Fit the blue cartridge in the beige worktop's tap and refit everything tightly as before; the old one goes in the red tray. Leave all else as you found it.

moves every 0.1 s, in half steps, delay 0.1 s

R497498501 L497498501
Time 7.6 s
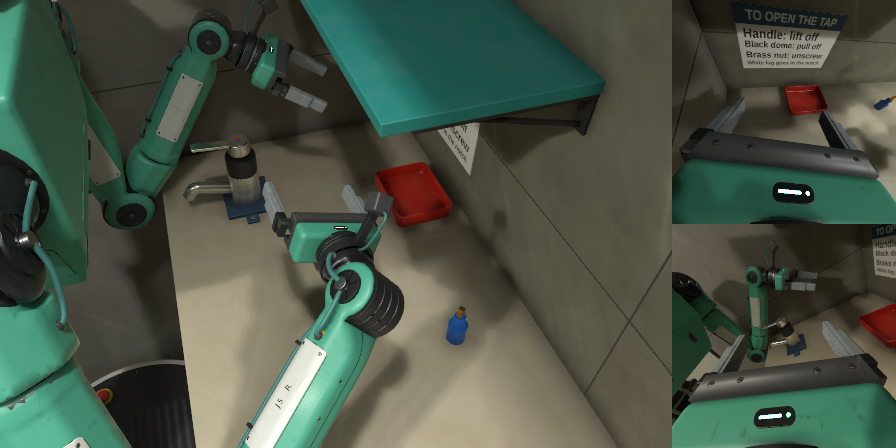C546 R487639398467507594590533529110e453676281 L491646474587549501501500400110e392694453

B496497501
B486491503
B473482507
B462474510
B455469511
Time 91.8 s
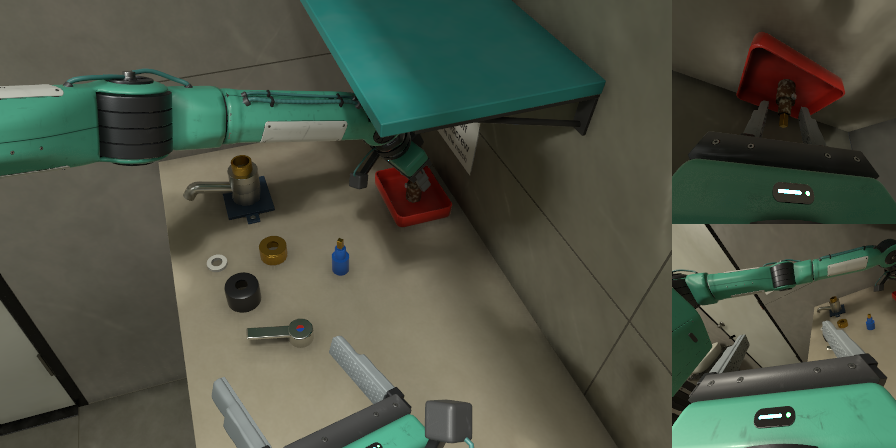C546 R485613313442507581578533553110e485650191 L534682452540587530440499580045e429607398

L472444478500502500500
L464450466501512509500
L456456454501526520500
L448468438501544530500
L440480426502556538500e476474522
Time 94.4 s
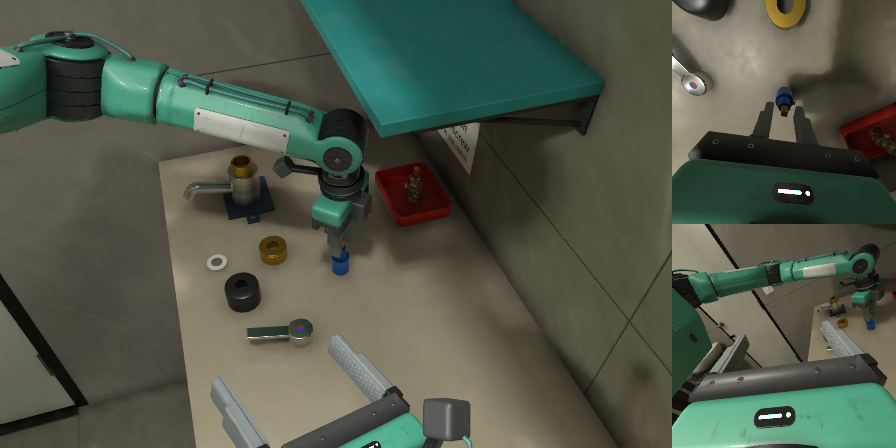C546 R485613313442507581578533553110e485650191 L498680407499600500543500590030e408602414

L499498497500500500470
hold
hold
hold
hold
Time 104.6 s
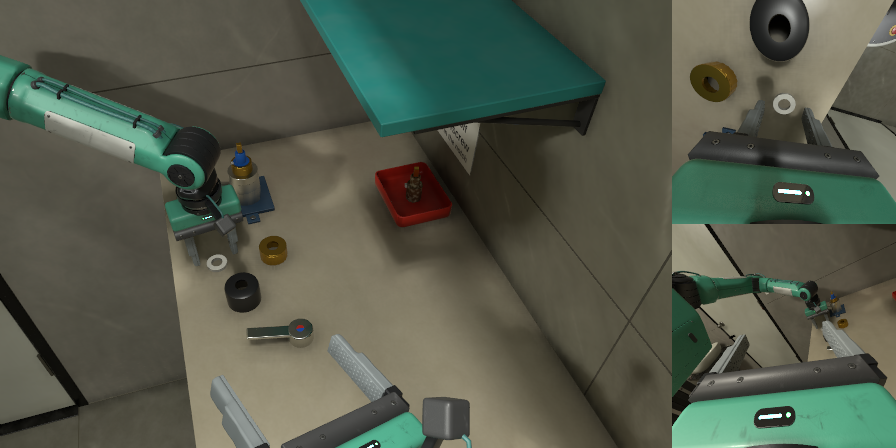C546 R485613313442507581578533553110e485651191 L443690411500600500408500460056e357602422

hold
L499510497
L499522497
L500524496
L499518497
hold
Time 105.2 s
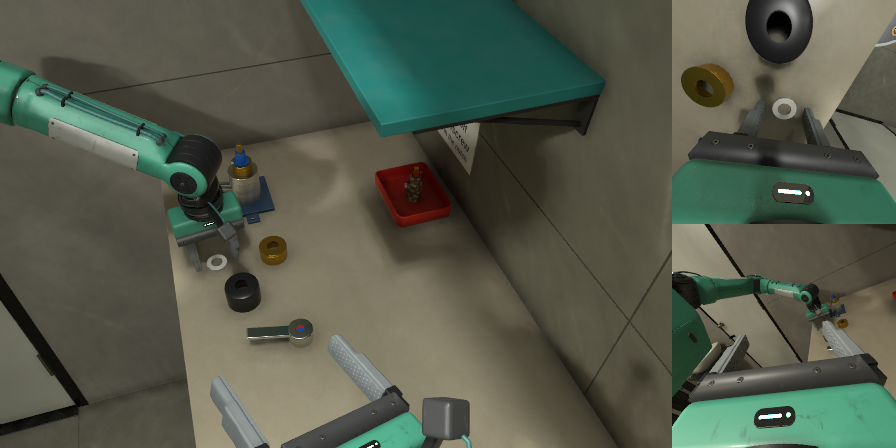C546 R485613313442507581578533553110e485651191 L443694411500600500408500460056e357603421

L499502497
hold
L499498497500500500460
L499498497500500500460
L500498500500500500460
L500498500500500500465
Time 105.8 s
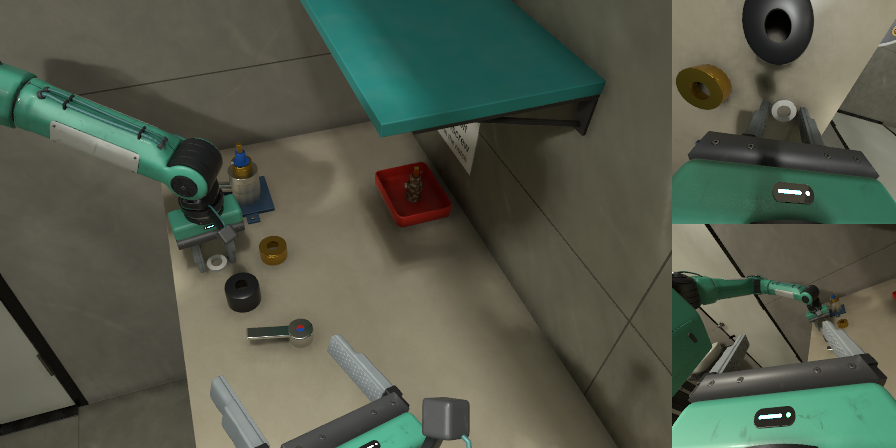C546 R485613313442507581578533553110e485651191 L443695411500600500408500460035e358604421

L499498497
hold
hold
hold
L498486499
L500470500
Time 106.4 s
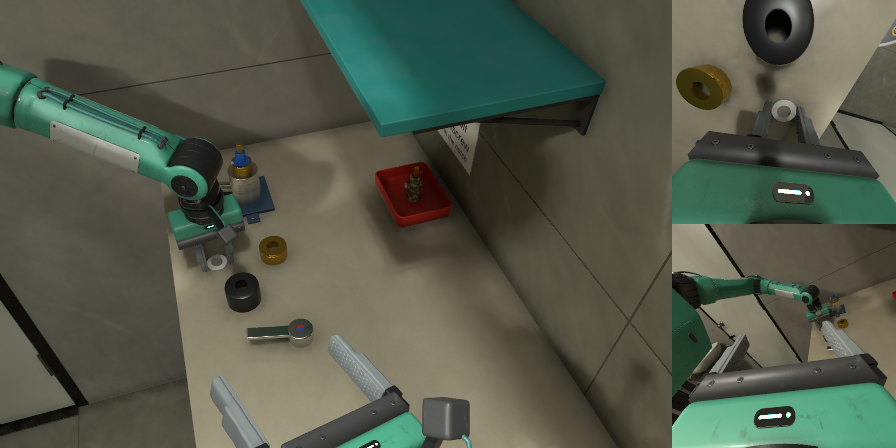C546 R485613313442507581578533553110e485651191 L443695411500600500408500460034e358604421

L501448503500496500500
L500430506500490500500
L503412519502482501500
L507402531500476500500
L511404548500472500500e498462510
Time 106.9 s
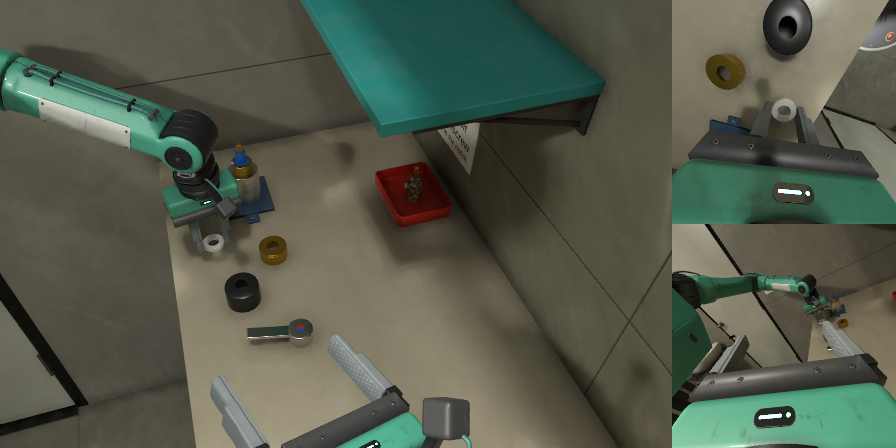C546 R485613313442507581578533553110e485651191 L444681413500600500412500453034e355599423

L514410562500472500500
L516422578500472500500
L519434586500472500500
L522448593502472501500
L522464595502474501500
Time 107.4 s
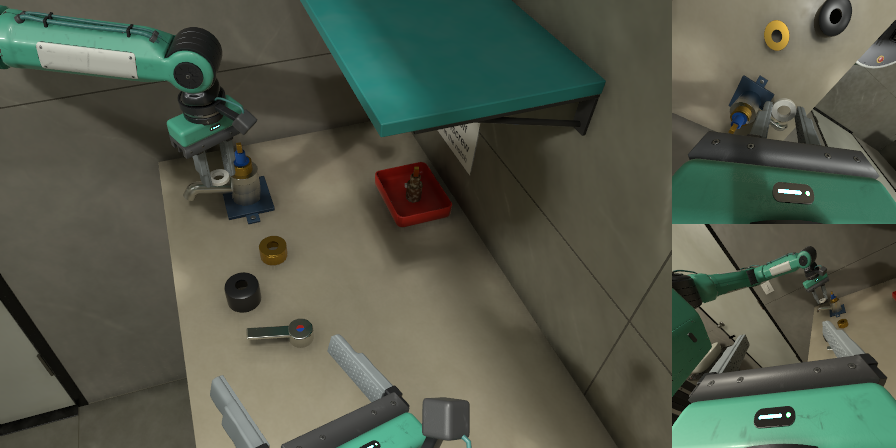C546 R485613313442507581578533553110e485650191 L447661429500600500424500434034e355591425

L518482589502476501500
L515498573500482500500
L509516547502490501500
L505524526503496499500
L501516509
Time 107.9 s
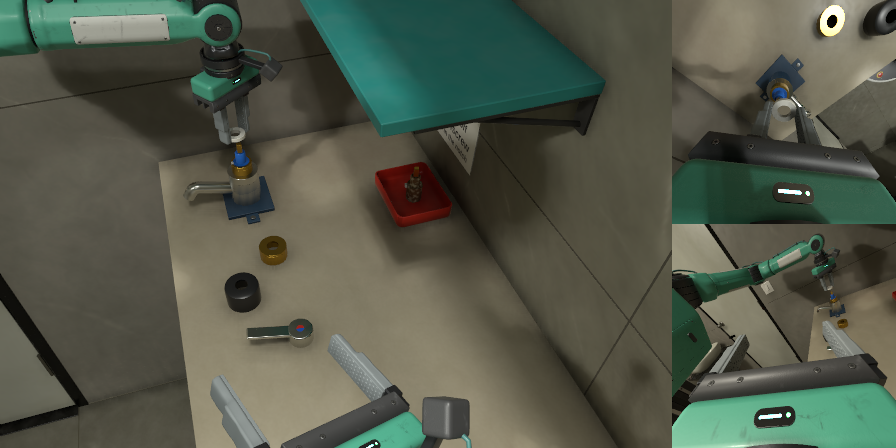C546 R485613313442507581578533553110e485650191 L452656452499600499440499420034e363591425

hold
L500498496
hold
hold
hold
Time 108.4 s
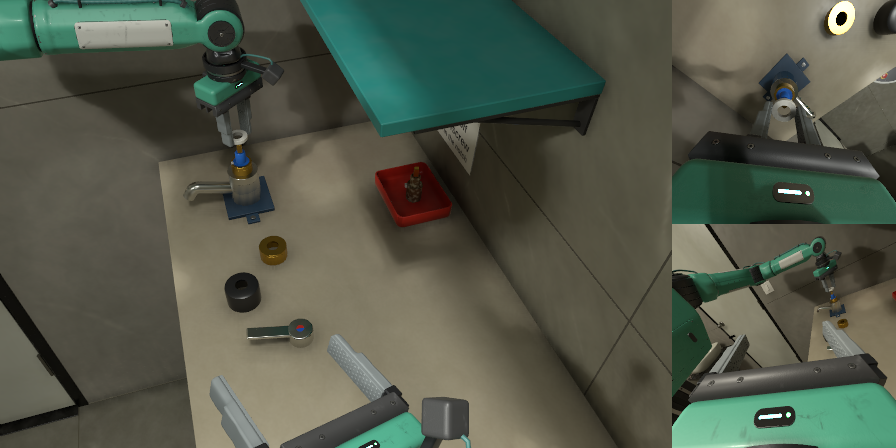C546 R485613313442507581578533553110e485650191 L452658453500600500440500420034e364592425

L499508497
L497518497
L497530497e509506499
L499536497
L501538498
L499536497
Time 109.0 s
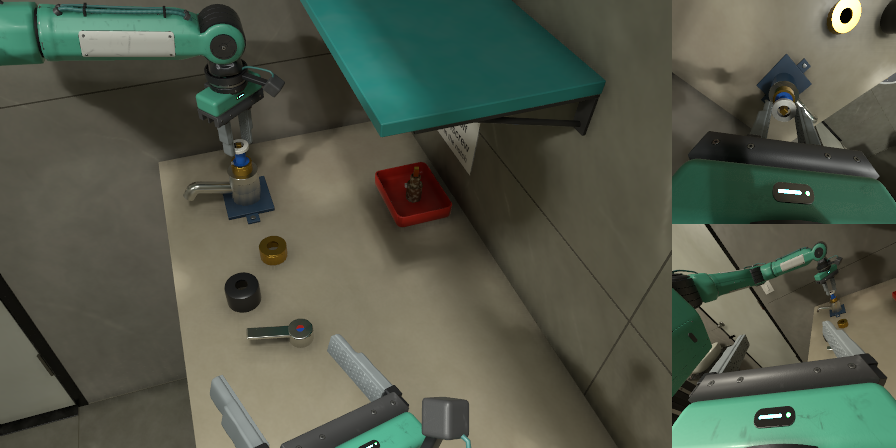C546 R485613313442507581578533553110e485650191 L452664453500600500440500420034e364594425

L499528497
L499520497
L499508497
hold
hold
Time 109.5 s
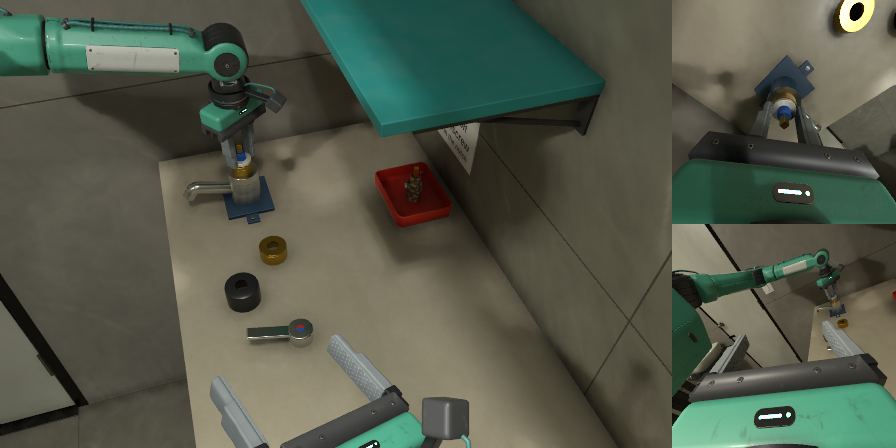C546 R485613313442507581578533553110e485650191 L452671453500600500440500420034e365596424

L499502497500500500522
hold
hold
hold
L497494497
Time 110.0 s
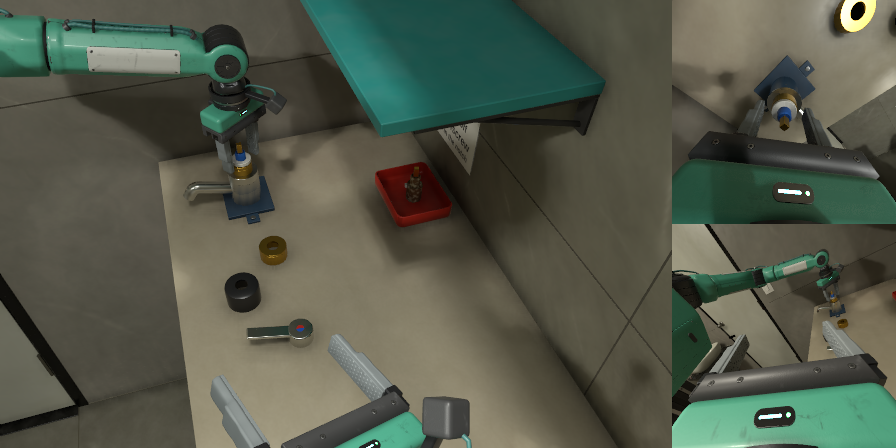C546 R485613313442507581578533553110e485651191 L452672453500600500440500420056e366597424

L497480497
L499462497
L501440498
L502426496
L502430490500498500500
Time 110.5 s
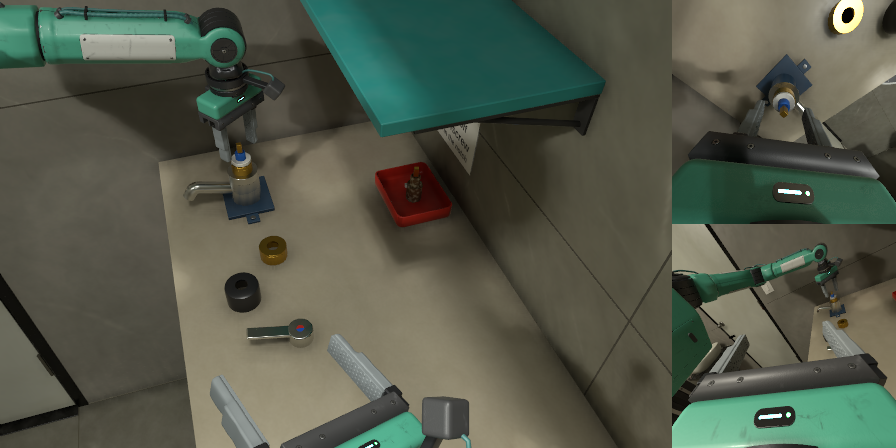C546 R485613313442507581578533553110e485650191 L452663453500600500440500420056e364594425

L506446479500496500512
L515470459500494500500e512492503
L524490441500492500500e519498501
L530514426500490500500
L532534416500488500500
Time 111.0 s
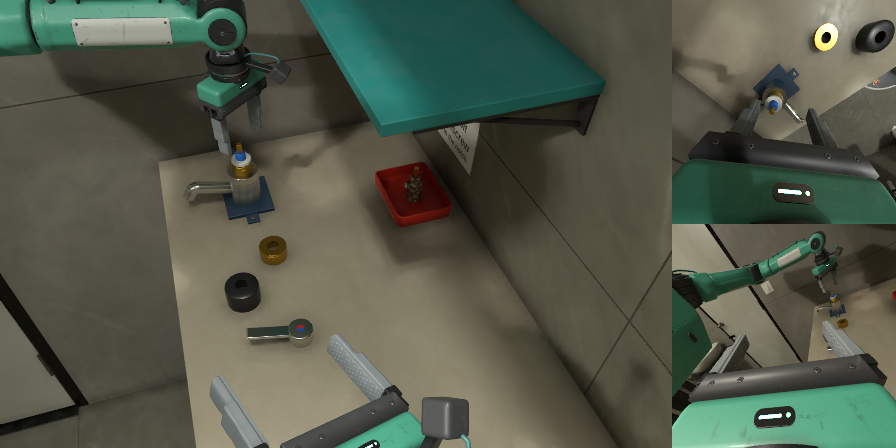C546 R485613313442507581578533553110e485650191 L456654444500600500444500417068e364591426

L532550416500486500500
L531558420500486500500
L528568425500486500500
L525574433500488500500
L520572446500488500500e534534486
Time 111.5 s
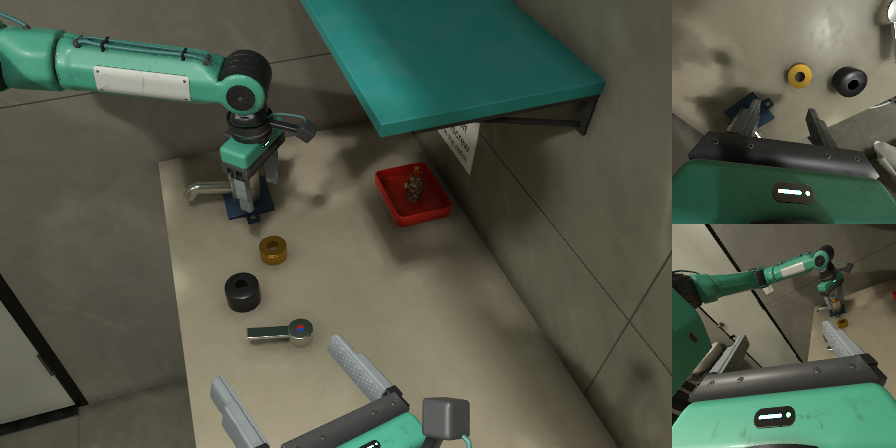C546 R485613313442507581578533553110e485650191 L464667426500600500454500411068e372599423

L515568459501490498500
L508556475501494498500
L503544486
L500522496500498500500
L500508496
